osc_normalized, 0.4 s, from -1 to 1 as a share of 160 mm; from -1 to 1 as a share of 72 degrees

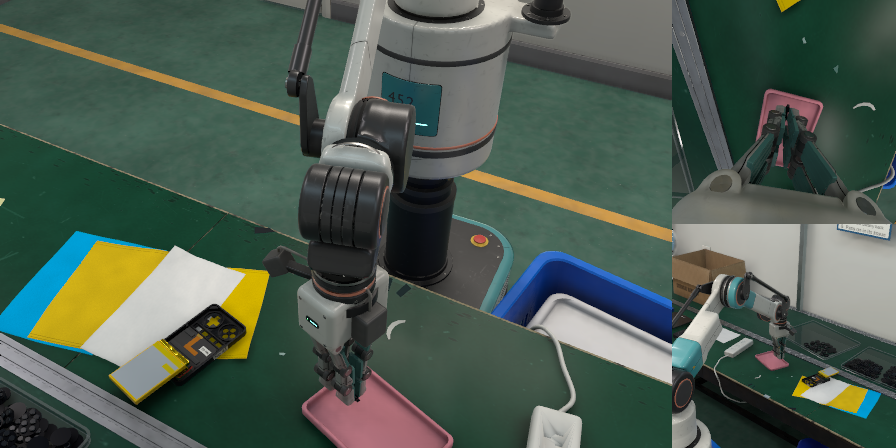R 825 195 65, 2 0 -100, -94 33 -2, 6. Camera 1247 405 711, -67 -34 -66, -45 89 -1

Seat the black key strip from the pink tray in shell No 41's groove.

[-0.048, -0.514, 0.087, -0.009, -0.019, 0.020, 0.88]
